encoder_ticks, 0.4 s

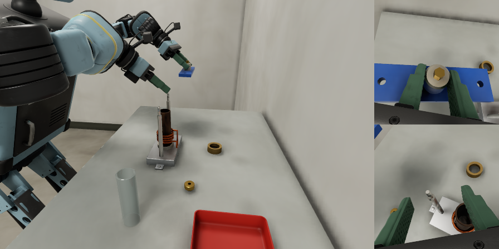R joints 120 24 -86 124 -126 73 71, 470 35 1075, 60 42 -68, 57 -82 0, 64. L joints 148 66 -114 130 -119 59 64, 529 264 1105, 75 -13 -65, -18 -98 -1, 29. Torso joints 433. Base. Camera 628 -630 1251, -10 90 -42, 99 11 1
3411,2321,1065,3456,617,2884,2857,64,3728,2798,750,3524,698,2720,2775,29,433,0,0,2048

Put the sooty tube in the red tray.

3386,2265,998,3522,521,3122,3165,64,3741,2795,732,3525,696,2714,2781,1,434,0,0,2048
